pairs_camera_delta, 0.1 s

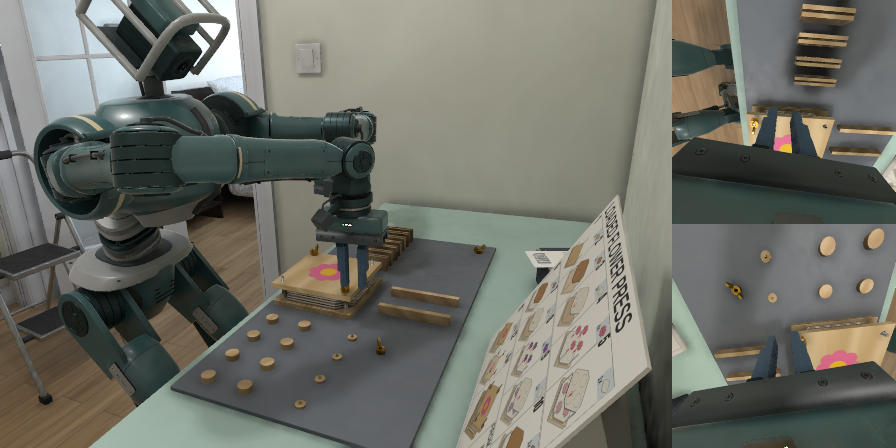R 30 94 865, 4 94 33, -95 -7 32, 20. L 15 9 1068, 4 94 33, 83 16 -54, 20. Base. Camera 1232, -4 -94 -33

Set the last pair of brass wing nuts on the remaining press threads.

R: position x=+12 y=+15 z=-24 rotation rx=-0.3 ry=-7.5 rz=-2.7 | L: position x=+53 y=-6 z=+12 rotation rx=+0.2 ry=+4.7 rz=+1.7
